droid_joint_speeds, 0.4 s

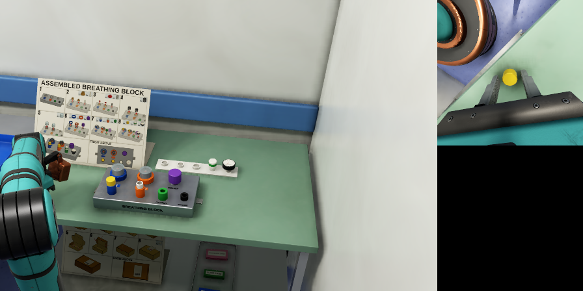R joints -11 -16 130 0 66 56, 454 79 820, 0 0 -100, 71 70 0, 44. Base. Camera -713 -251 1845, 80 -17 -57, -16 -98 5

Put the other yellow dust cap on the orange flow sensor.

[0.00, 0.01, 0.00, 0.00, 0.00, 0.00, 0.78, 0.000, 0.000, 0.000]
